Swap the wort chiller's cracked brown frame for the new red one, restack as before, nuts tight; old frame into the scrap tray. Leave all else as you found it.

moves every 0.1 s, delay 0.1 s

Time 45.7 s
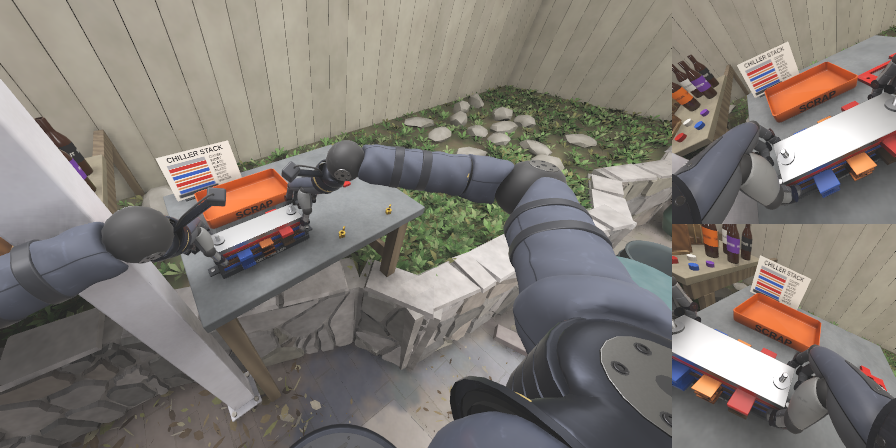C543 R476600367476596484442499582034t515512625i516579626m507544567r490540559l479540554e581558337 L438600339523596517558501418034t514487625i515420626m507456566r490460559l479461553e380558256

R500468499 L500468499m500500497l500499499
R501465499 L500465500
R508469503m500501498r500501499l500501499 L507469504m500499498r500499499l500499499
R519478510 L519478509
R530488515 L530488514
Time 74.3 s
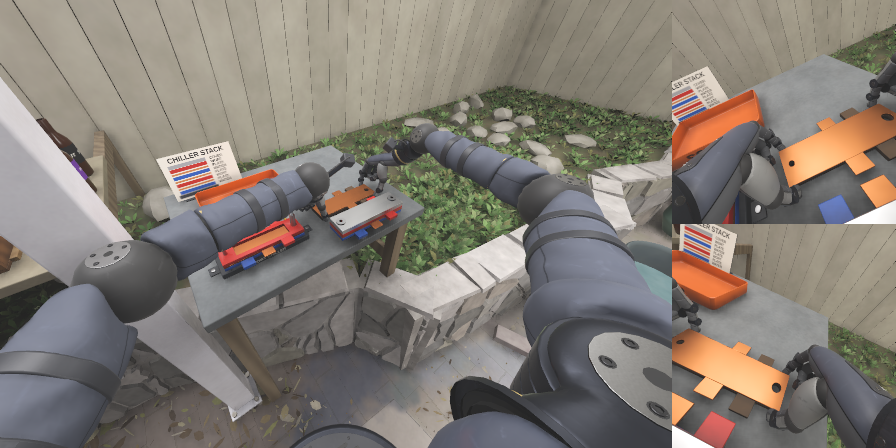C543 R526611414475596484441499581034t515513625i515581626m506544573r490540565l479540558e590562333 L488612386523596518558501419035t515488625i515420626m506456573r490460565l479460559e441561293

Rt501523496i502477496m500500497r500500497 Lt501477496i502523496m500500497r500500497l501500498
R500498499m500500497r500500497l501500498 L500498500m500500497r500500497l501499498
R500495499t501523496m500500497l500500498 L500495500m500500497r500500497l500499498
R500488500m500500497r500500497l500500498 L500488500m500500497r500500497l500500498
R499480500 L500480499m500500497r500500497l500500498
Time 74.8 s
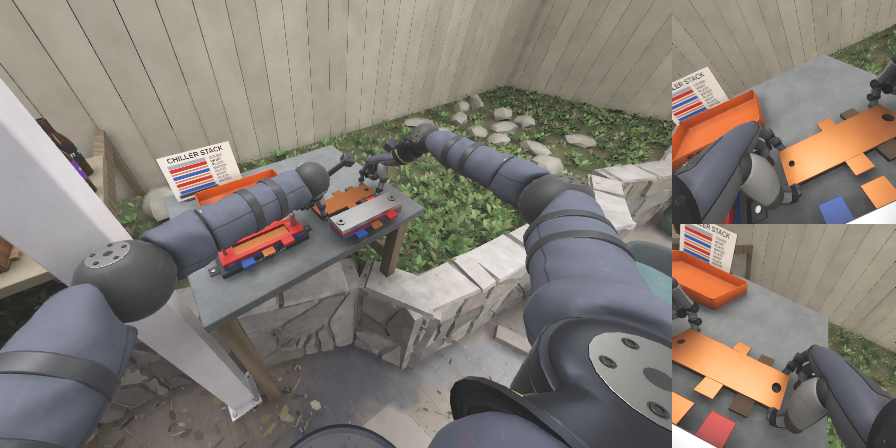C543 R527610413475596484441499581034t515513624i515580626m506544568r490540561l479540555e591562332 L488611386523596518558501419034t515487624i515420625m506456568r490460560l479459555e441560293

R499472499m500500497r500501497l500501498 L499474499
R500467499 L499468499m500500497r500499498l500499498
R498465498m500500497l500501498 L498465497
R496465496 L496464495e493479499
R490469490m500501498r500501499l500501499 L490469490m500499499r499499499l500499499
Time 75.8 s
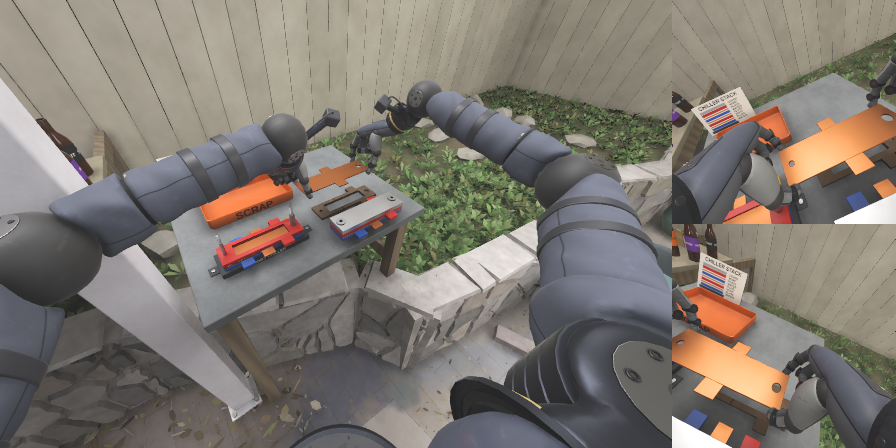C543 R515586403476596484442499581034t515513624i515580626m506545562r490542556l478542551e593553331 L477586376523596518558501419034t515487624i515420625m506455563r490458556l478458551e420548288

R472499475e500499500 L472500475
R472499475e498498501 L472499474
R472499474e498497501 L471499474
R472499474 L472499475
R472499475 L472499475
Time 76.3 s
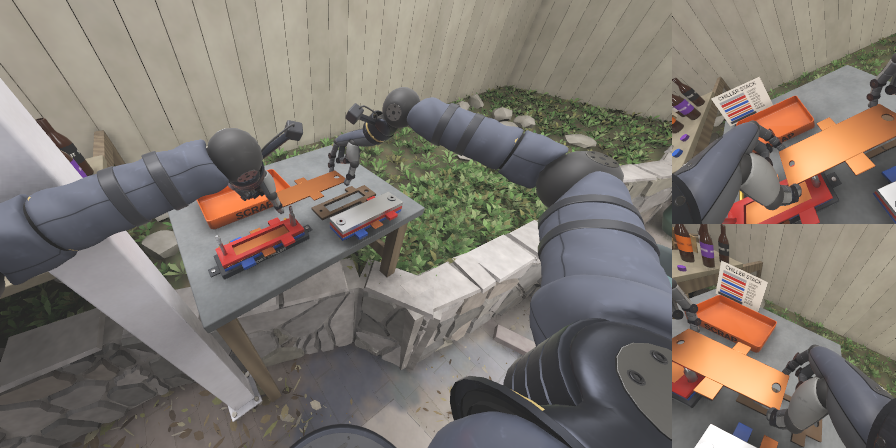C543 R500586389475596484442498581034t515513624i515580626m506545562r490542556l478542551e592552332 L462587362523596518558501419034t515487624i515420625m506455563r490457556l478458551e402549279

R472500475 L472500475e472499478
R473500474 L472500475e471498475
R473499474 L473499475e474499475
R474499475 L474500475
R475501477e488499506 L475501476
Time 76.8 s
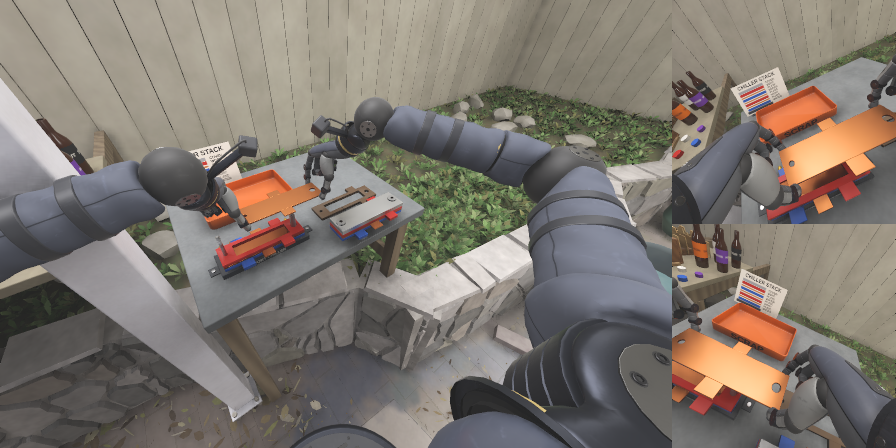C543 R485586376475596484442499581034t515513624i515580626m506545562r490542556l478542551e586551335 L447586348523596518558501419034t515487624i515420625m506455563r490457556l478458551e387549265

R478501480e487497506 L477501480
R482502483e488496505 L482501484
R489501489 L489501489
L495500495
R500499499
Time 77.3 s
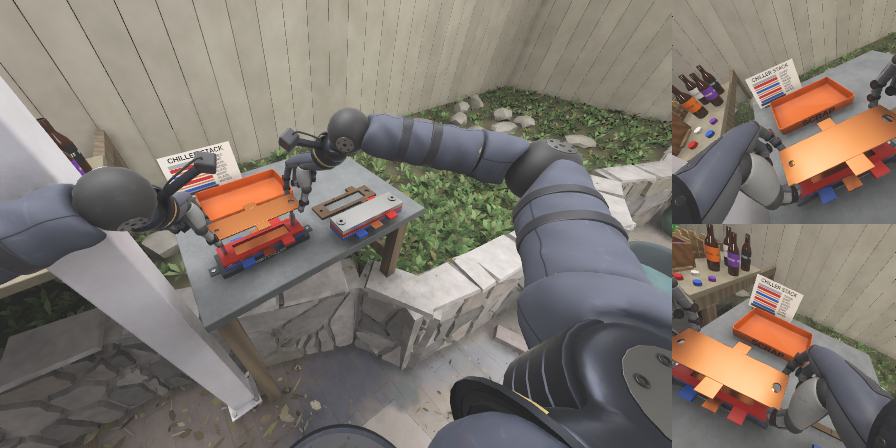C543 R476587367475596484442499581034t515513624i515580626m506545562r490542556l478542551e581550338 L438588340524595518558501419034t515487624i515420625m506455563r490457556l478458551e381550256

L501499500
hold
hold
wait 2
R500502500500501500500 L500502500500501500500
R500505499 L500506500
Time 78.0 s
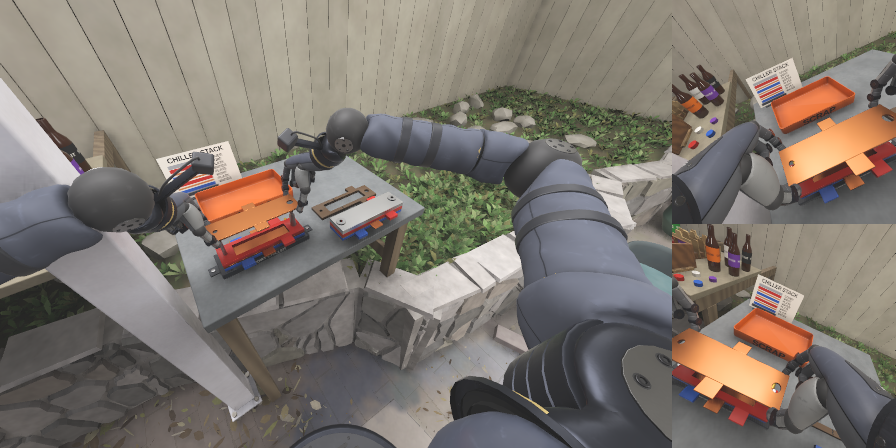C543 R476587367475596484442499581034t515513624i515580626m506545562r490542556l478542551e581550337 L438588340523596518558501418034t515487624i515420625m506455563r490457556l478458551e380550256

R500507499 L499507500
R501507500 L500507500t503477497
R501510499 L500509499
R500513499 L500515499
R500516500 L500517500t501479495i502519495
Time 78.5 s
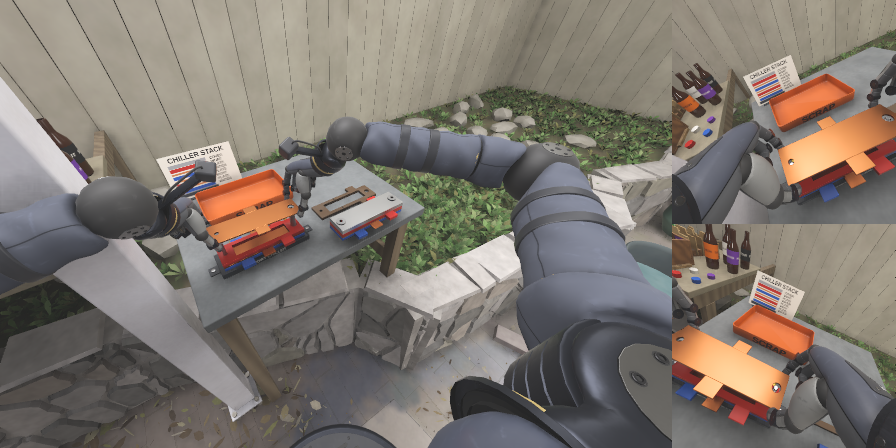C543 R476592367475596484442499582034t515513624i515580626m506545562r490542556l478542551e581553337 L437593340524596518557501418022t516480624i516429624m506455563r490457556l478458551e380553256

R500518500 L501518500t501482497i502516497
R500518499 L500519499t500485497i501512498
R500519499 L501518500t501493499i501505500
R500516501 L501515501t500500501i499500501
R501512501 L501512501t499516503i498482503m500501508r500502507l501502506
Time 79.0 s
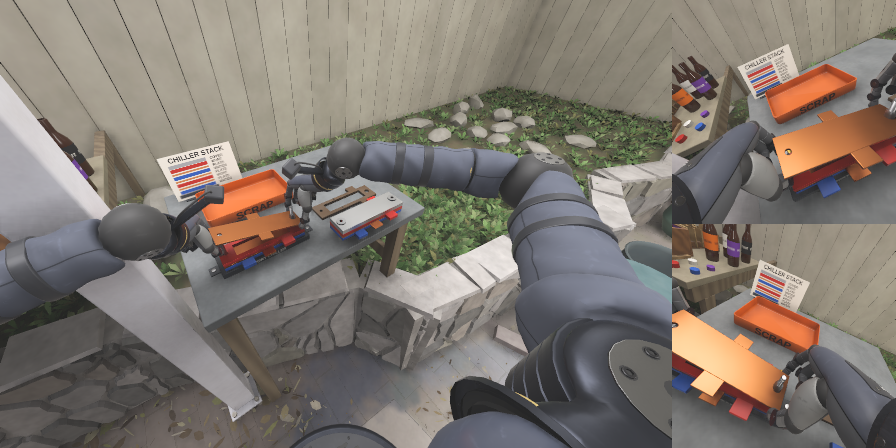C543 R476602367475596484442499582031t515514624i516576625m506545562r490542556l478542551e582557337 L437602340524596518557501418000t516464621i517443622m506455563r490457556l478458551e380558256

R501505501i501487497r500501500 L500506500t499518503i498483503e500501500
R500500501500500500500t500523496 L500500501500500500500t499520503
L500501501t498517502i499492501m500500502r500500502
Lt498513501m500500504r500500502l500500502
L500503499i500501500r500500502
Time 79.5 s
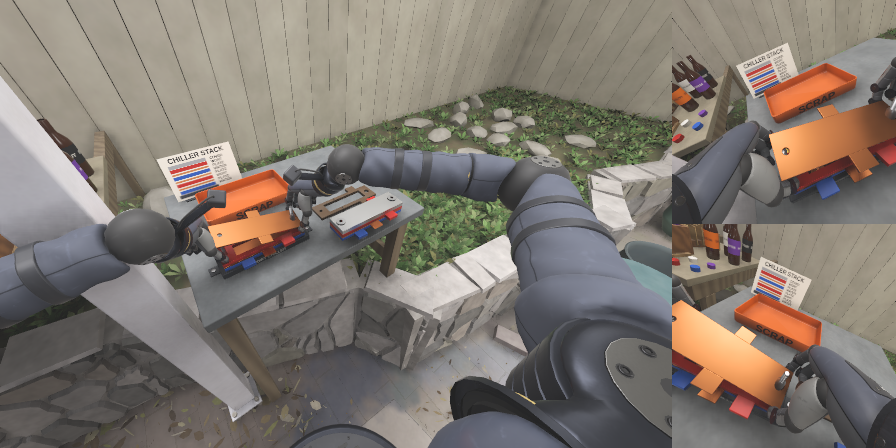C543 R476603367475595484442498581028t515515624i516572624m506545562r490543556l478542551e582557337 L437603341524595519557502418025t516481624i515425625m506457571r490459563l479460557e380558256

Lr500500502
R500500501t501520496i501489498 Li500498500l500501501
Rt500509499i500495500 Lt500509500i500487500r500501501
Rt500499500i500501500 Lt500513499i500481499r500501501
Rt500498500i500502500 Lt500508499i500487499
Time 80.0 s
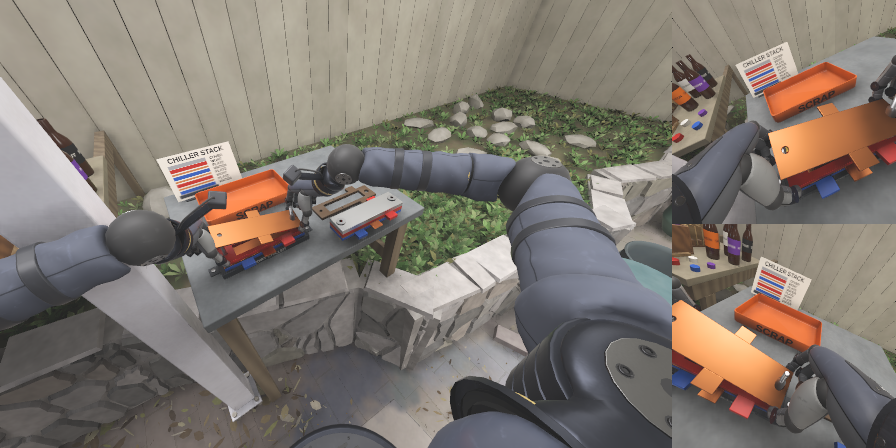C543 R476603367475595484442498581029t515515624i516573624m506545562r490543556l478542551e582557337 L437603340524595518557501418041t515493625i515417626m506457574r490459565l478461559e380558256

Rt500498500i500503500 Lt500501500i500497500
Rt500497500i500504500 Lt500497500
Rt500492500i500511501m500499504r500499502l500499501
Rt500492500i499515501m500498507r500499504l501498505 Li500501500
Ri499510501m500498507l500499503
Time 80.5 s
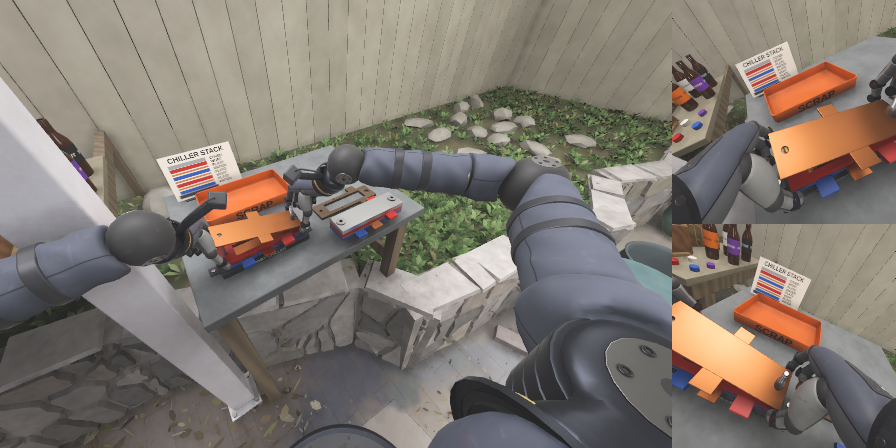C543 R476603367475595484442498581041t515507624i516582625m506544565r490542557l478541552e582557337 L437603340524595518557501418047t515496624i515410625m506457574r490460566l478461559e380558256

Rt500498500m500500506r500498507l501498503
Rm500501505l501498503
hold
Rr500500502
Rm500500501l500500501
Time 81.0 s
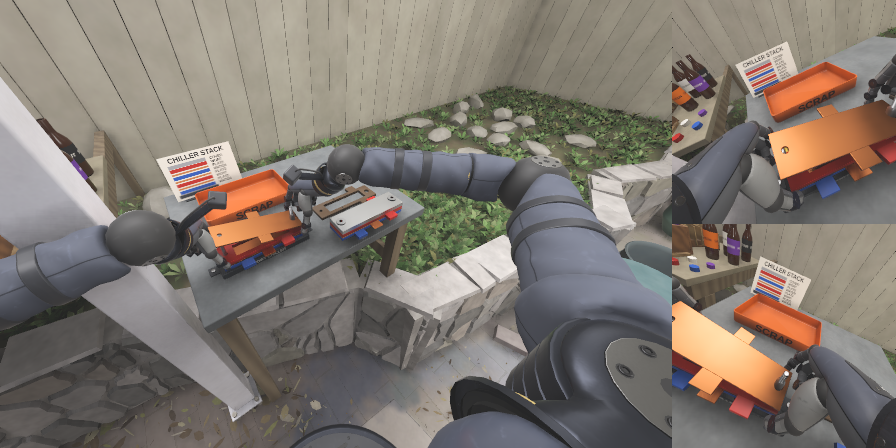C543 R476603367475595484442498581048t515504624i515589625m506544574r490540565l479538558e582557337 L437603340524595518557501418047t515496624i515411625m506457574r490460566l478461559e380558256

hold
Rl500501501 L500495499
R500499501 L500488499
R500499501500500499500l500501501 L500483499
L501481498
L502482499
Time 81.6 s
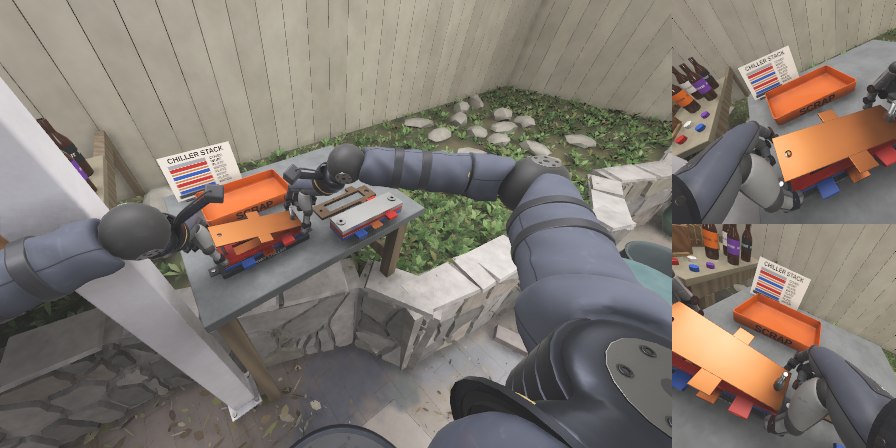C543 R476603367476596484442499581047t515504624i515589625m506543574r490540566l479539559e581557337 L437598340524595518557502418047t515496624i515411625m506457574r490460566l478461559e380556256

L502483500499499501500
L503485502
L504487503500500500500
L503491502
hold
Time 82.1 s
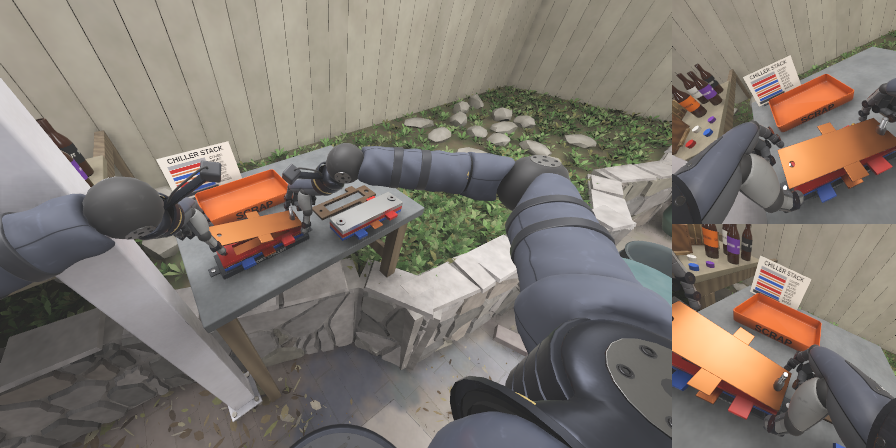C543 R476603367476596484442499581047t515504624i515589625m506543574r490540566l479539559e581557337 L439590340523596518558501418047t515496624i515411625m506457574r490460566l478461559e381552258

hold
hold
hold
R500497498503501503500t500501500i500499500 L501501499503501502500t500498500i500501500
R500495497506502505500t500506500i500494500m500500499r500500499 L501501497506501504500t500493500i500506500m500500499r500500499
R501494497508501505500t500502500i500498500m500501500r499500500 L500501496508501505500t500498500i500502500m499500500r500500501
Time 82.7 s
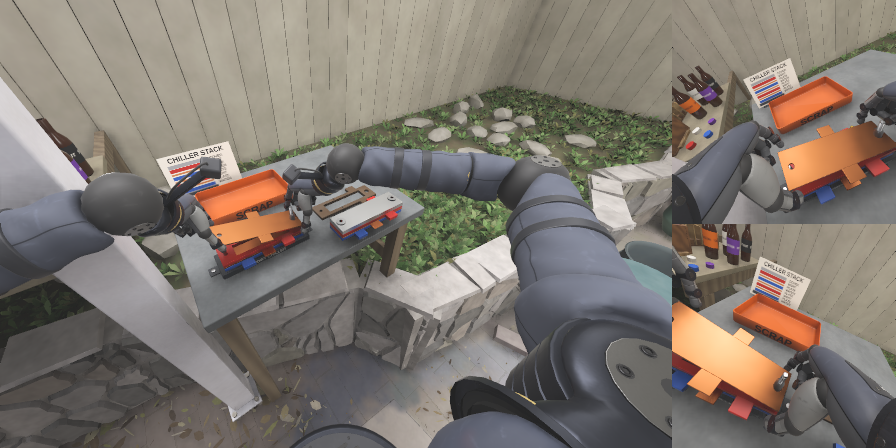C543 R476602367473595487443495582047t515504624i515589625m506543574r490540566l479539559e583558337 L439590340521596521557505418046t515495624i515411625m506457574r490460566l478461559e381552257

R501494497507501505500t500505500i500495500m500500499 L500501497507501505500r500500501
R500497498504501503500t500499500i500502500m500500501r500500501 L500501499504501503500
Lm501500500
Lm501500500
hold
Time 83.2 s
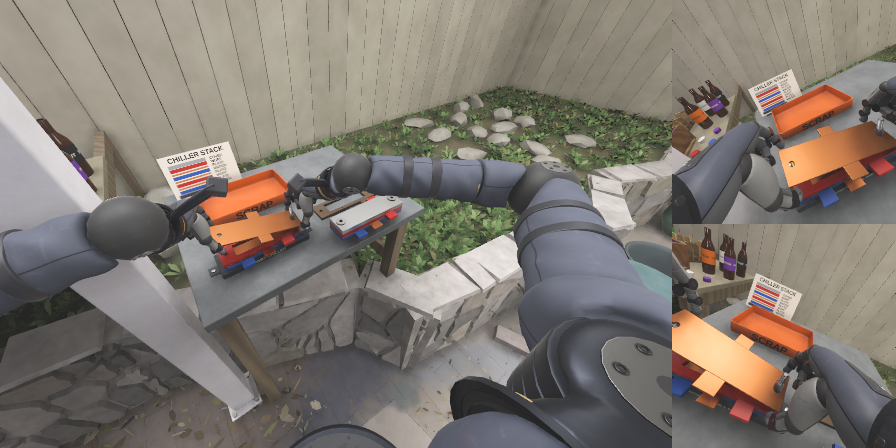C543 R476600366468594495445485582043t515507624i515587625m506544575r490540566l479539559e585559336 L439590340516595528555515418043t515493624i515413625m506457574r490460566l478461559e380553257

Rt500504500i500496500 Lt500495500i500504500
Rt500511500i500488500 Lt500488500i500512500
Rt500511500i500488500 Lt500488500i500512500
Rt500505500i500498500 Lt500499500i500501500r500500499
Rt500506499i501493499m500500499r500500499l500500499 Lt501491499i501507499m500500498r500500498l501500499
Rt501514498i502484498m500500497r500500497l500500497 Lt501482498i502516498m500500497r500500497l501500497
Rt501520497i502478496l501500497 Lt501479497i502520497m500500497r500500497
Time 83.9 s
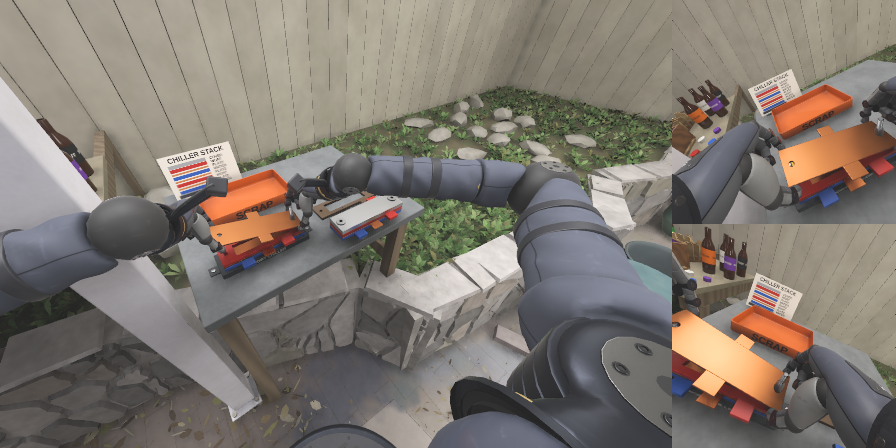C543 R476600366468595495445485582035t515512624i515581625m506544574r490540566l478539559e585559336 L439590340516595528555515418035t515488624i515419625m506456573r490460565l479461559e380553257

Ri502479497m500500497r500500497 Lt501476496i502522496m500500497r500500497l501500497
Rt501523496i502477496m500500497r500500497l501501498 Lt502476496i502522496m500500497r500500497
R500498500t502523496m500500497r500500497l501500498 Lm500500497r500500497l500499498
R500497500499500499500m500500497r500500497l500500498 L499499500499500499500m500500497r500500497l500500498
R500495500498499499500m500500497r500500497l500500498 L499499500498499499500
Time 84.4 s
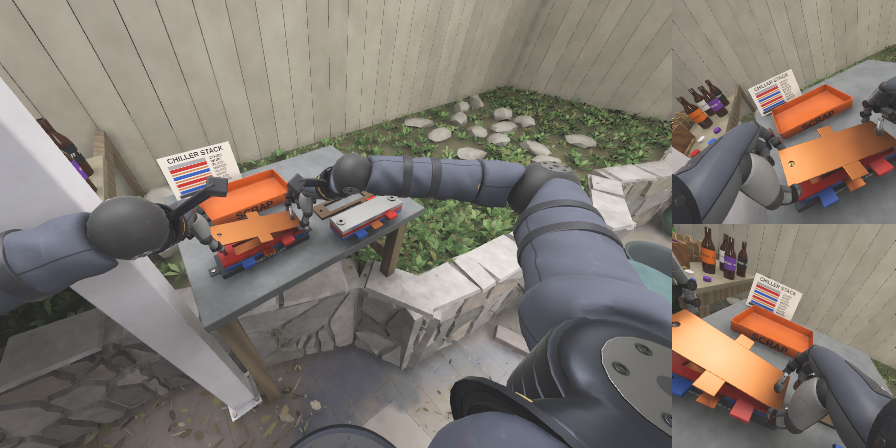C543 R476600366468595495445486582034t515513624i515580625m506544569r490540561l479540555e585558336 L439590340517595528555514418034t515487624i515420625m506456568r490460560l479460554e380553256

R500492501498499499500 L499498500497499498500m500500497r500499497l500499498
R500489501497499498500i503477496m500500497r500501498l500501498 L499497500497499498500
R500486501497499497500 L498497500497499498500m500500497
R499487501497500497500t501517497i501491498m500500497r500501498 L497498500497499498500m500499498r499499499l500499499
R499488501496500497500t499489503i498514504m500500506r500499506l500499505 L496498500497499497500
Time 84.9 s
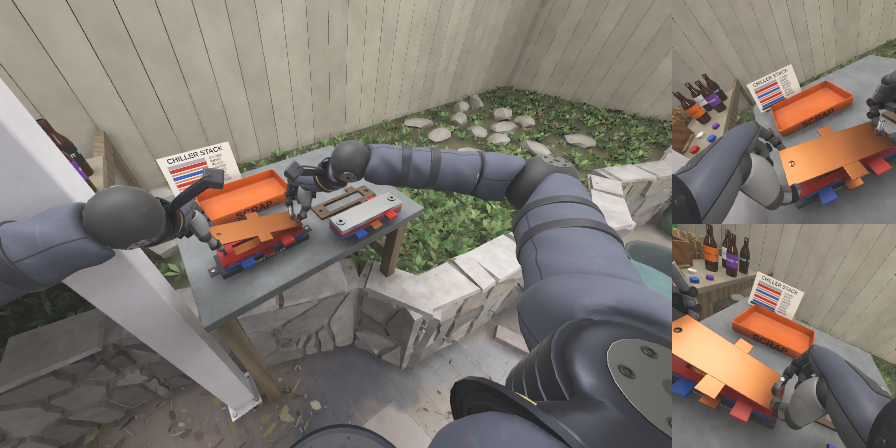C543 R476595367472595490443492582002t517533621i517558621m506544565r490541558l479541552e583555337 L439590340520595523557508418034t515487624i515420625m507456564r490459557l479459552e381553257

R500490500497500498500 L497498499497500498500e500495499
R500495499m500500506 Lt501476496m500499499r500498499
Rr500500502l500500502
Rm500500502r500500502l500500502 L498498499
Rm500500502 L500500499
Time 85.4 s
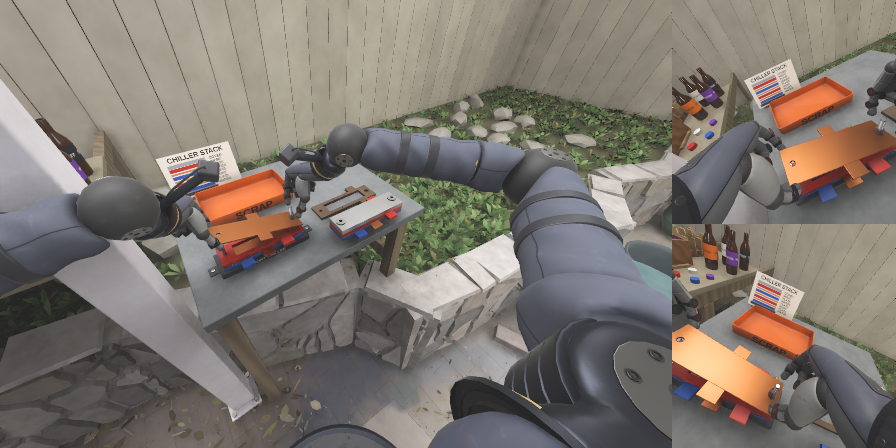C543 R476592367474596486443496582023t515520625i515573626m506543571r491540564l478540558e582554337 L438589340522596519557503418035t516487624i515420625m506455562r490457556l478458551e380552257

Rm500500502
Rm500500502r499501501l501500501 L499499499
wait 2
Rt500495500i500505500
Rt500487500i500514500 L499500499499499499500
Rt500487500i500513500
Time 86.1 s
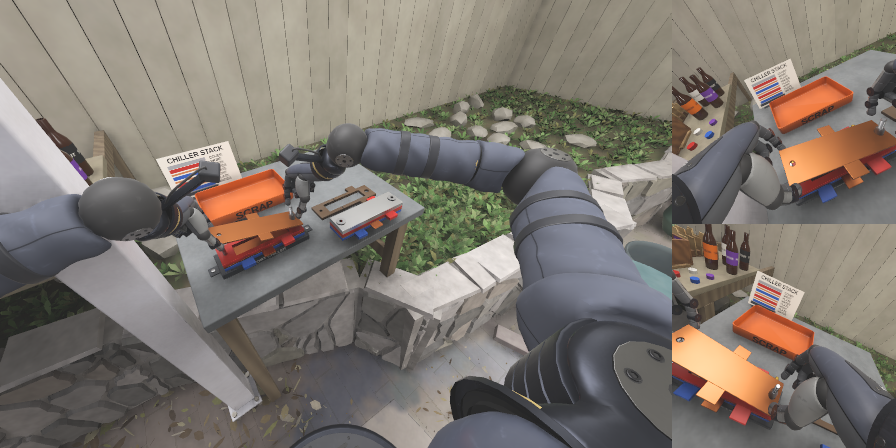C543 R476592367474596486443496582027t515517625i515576626m506543574r490540566l479540559e582554337 L438590340522596519557503418035t516487624i515420625m506455562r490457556l478459551e381552257

hold
hold
hold
Ri500501500
hold
R500505499 Lt499476496
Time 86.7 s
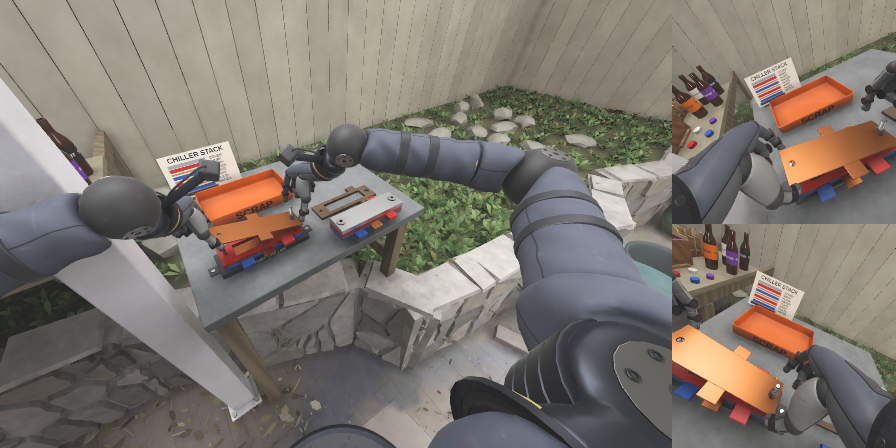C543 R476592367474596486443496582044t515506625i515588626m506543574r490540566l479540559e582554337 L438590340523596519558502419035t516487624i515420625m506455562r490457556l478459551e381552257

R499512499499499500500
R499515499
R499514500
R500511500500500499500
R500508499
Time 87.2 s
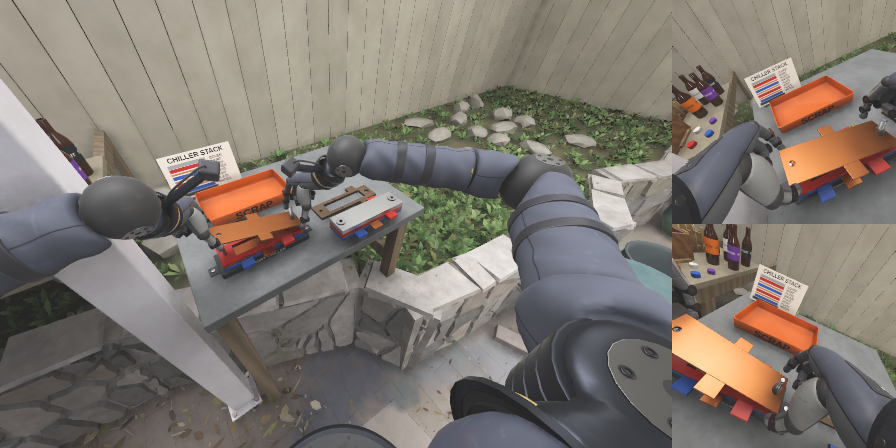C543 R476599367475596485442497582044t515506625i515588626m506543574r490540566l479540559e581557337 L438590340523596519558502419034t515487624i515420625m506455562r490457556l478459551e381552257

hold
hold
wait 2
Rt500503500i500497500
Rt500511500i500490500
Ri500490500
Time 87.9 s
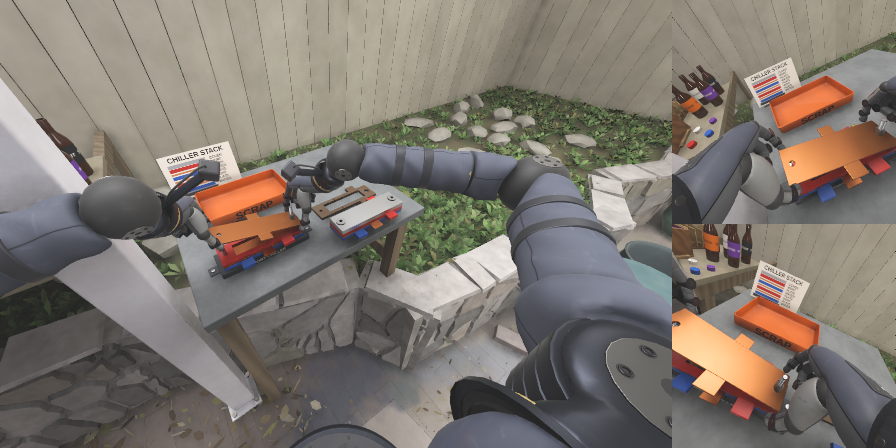C543 R476600366475596485442497582039t515510625i515584626m506543574r490540566l479540559e581557337 L439590340523596519558502419034t515487624i515420625m506455562r490457556l478459551e381552257

Rt500510500i500490500
Rt500501500i500496500
Rt500510499i501488499m500500498r500500497l500500498
Rt501519497i502480497m500500497
Rt501520496i502479496m500500497r500500497l501500497
Rt501522496i502477495m500500497r500500497
Rm500500497l501500498
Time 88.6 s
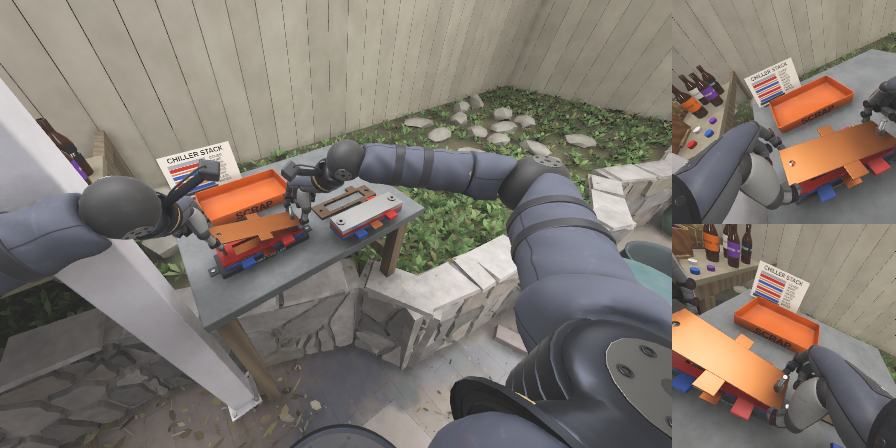C543 R476600366475596485442497582033t515513624i515580625m506543570r490540562l479540556e581557337 L439590340523596519558502419035t515487624i515420625m506455562r490457556l478459551e381552257

Ri502477496m500500497r500500497l500500498
Rm500500497l500500498
R500497500m500500497r500501497l500500498 L498500499
R500495500
R500494500m500500497r500501498l500501498
R500491500500500500500 L497500499
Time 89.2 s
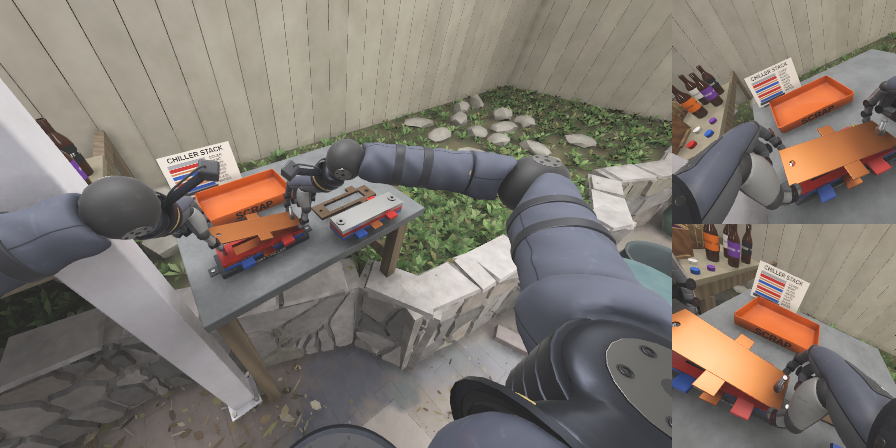C543 R476600366475596485442498582033t515513624i515580625m506543566r490541558l479540553e581557337 L438590340523596519558502419035t515487624i515420625m506455562r490457556l478459551e381552257

R500490500499500500500
R500489499m500501499r500501499l500501499 L497500498499500500500
R500490499
R500490500
R500490500t501523496r500501499 L498499499
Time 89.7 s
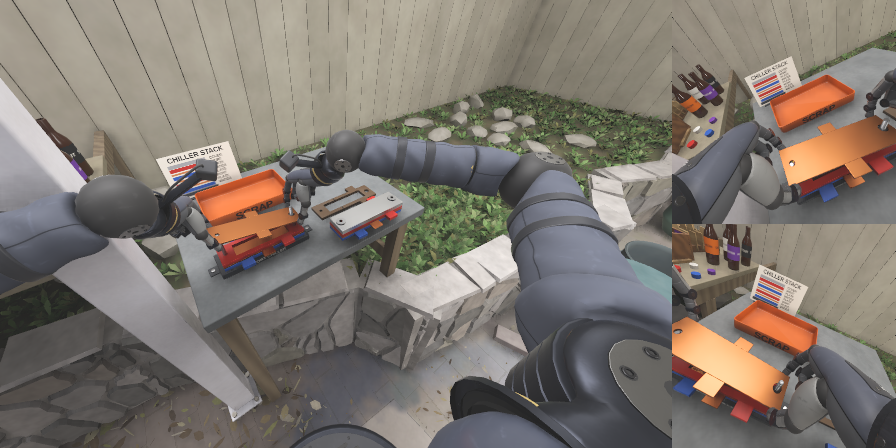C543 R475595366475596484442498582034t515513624i515580625m506544563r490542557l478542551e581555337 L438590340523596518558501419034t515487624i515420625m506455562r490457556l478459551e380552256

R501492500 L499499499
R501493500
R501494500 L500500499
R501495500 L499501499
L499501499
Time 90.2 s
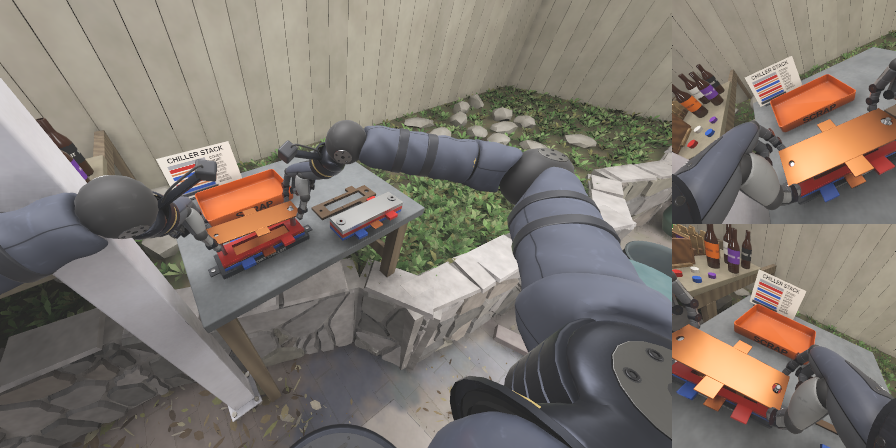C543 R476592366475596484442498582034t515513624i515580625m506544563r490542556l478542551e581554337 L437590339523596518558502419034t514487624i515420625m506455562r490457556l478459551e380552256

hold
R500499500
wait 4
R501499500 L500501499
R501500500 L500502499
R501501500 L501504499
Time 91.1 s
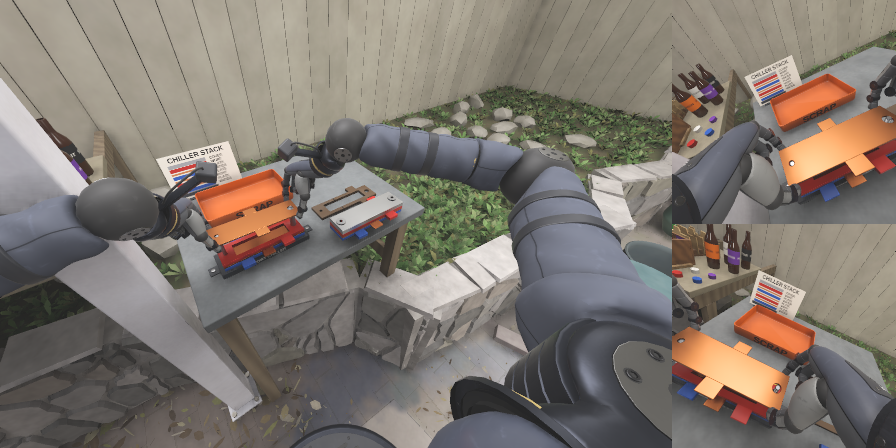C543 R476591366475596484442498581034t515513624i515580625m506544563r490542556l478542551e581554338 L437591339523596518558502419034t515487624i515420625m506455562r490457556l478459551e380552256

R501503500 L501506499
R501507500 L500509499
R501510500 L500511499
R500512500 L499513499
R500514500e500501500 L500514500
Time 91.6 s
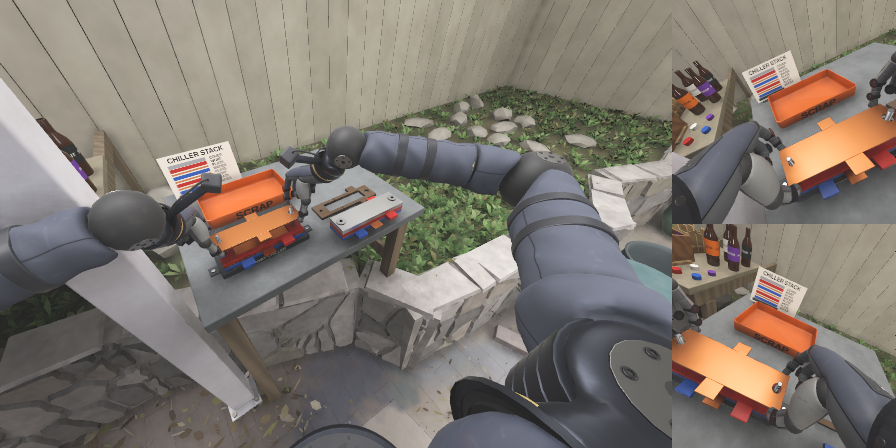C543 R476596367475596484442498582034t515513624i515580625m506544563r490542556l478542551e581556337 L438597339523596518558501418034t515487624i515420625m506455562r490457556l478459551e380556256

R501515500e499501500 L500514500
R501513500e499504500 L500514499
R501511500 L500512499
R500508499 L499509499
R500504500 L499504499
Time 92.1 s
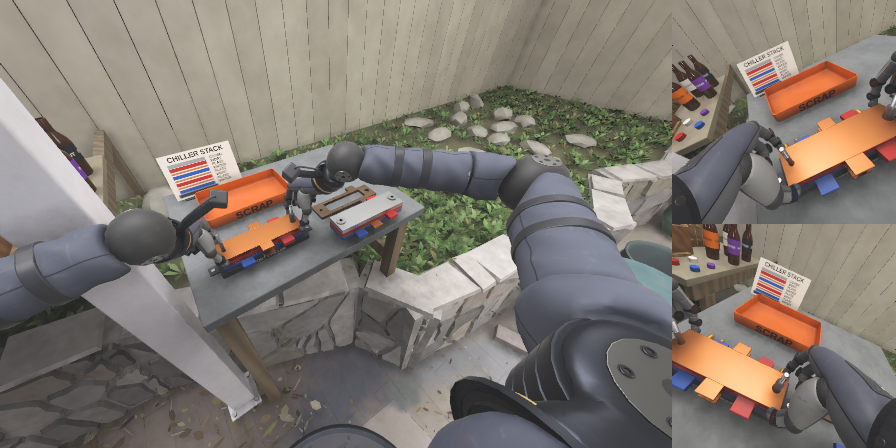C543 R476602367475596484442499582034t515513624i515580625m506544563r490542556l478542551e581557337 L438603339523596518558501419034t515487624i515420625m506455562r490457556l478459551e380559256

R500502500 L500502499
R501501500 L500501499
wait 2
Rt500517498i502483498 L500500499t501482497i502517498
Rt500506500i501494500 L500499499t500494500i500506500
R500499500t500499500i500501500 L500498500t500501500i500499500
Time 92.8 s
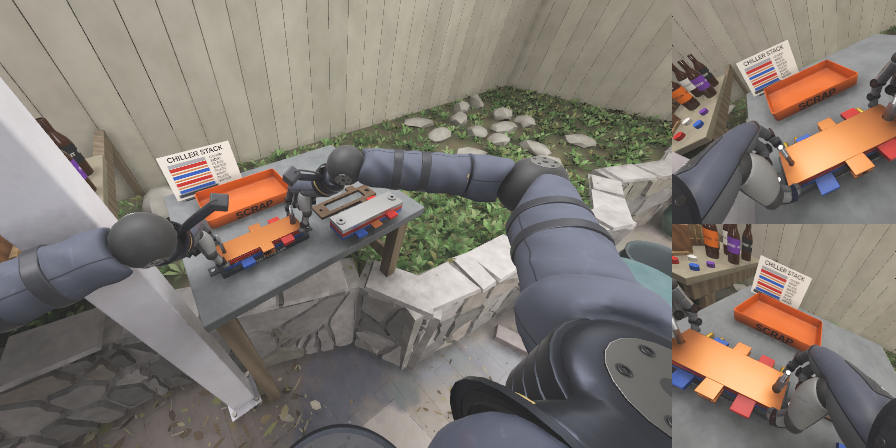C543 R476603367475596484442498582034t515513624i515580625m506544563r490542556l478542551e581558337 L437604339523596518558502419035t515487624i515419625m506455562r490457556l478459551e380559256

R500497500t500498500i500502500 L500497500t500502500i500498500
R501491500t500497500i500503500 L501489500t500503500i500497500e499491500
R505484501t500496500i500504500 L504480501t500504500i500497500e501488503
R516482504t500493500i500507500m500499505r500500503l501498502 L515474505t500507500i500494500m500501505r500502503l500501501e507486512
R528484509t500495500i500505500m500500506r500499504l500499503 L527472509m500502507r500502506l500502505e515485523
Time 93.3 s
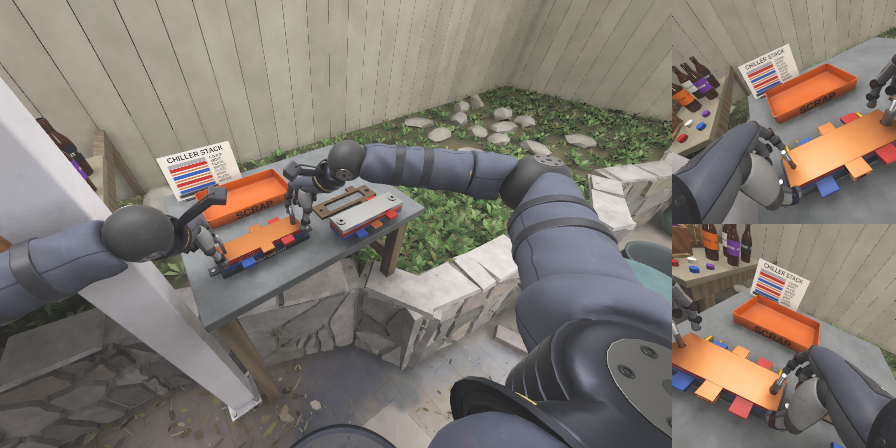C543 R477599367475596484442498582041t515508625i515585626m506544563r490542556l478542551e584556336 L439598340523596518558502419041t515491625i515415625m506455563r490457556l478459551e382556259

R538489513m500500506r500500505l500498506 L539478514m500502507r500501504l500501504
R543494515m500500506r500499504 L547486516500501500500m500500506r500500502
R545497515r500500503l500500503 L550490517m500500505r500500502l500500502e536491535
R545497515m500500503l501500502 L549491517e539489533
R545496515m500500502r500500502 L549491517r500500502e542492531
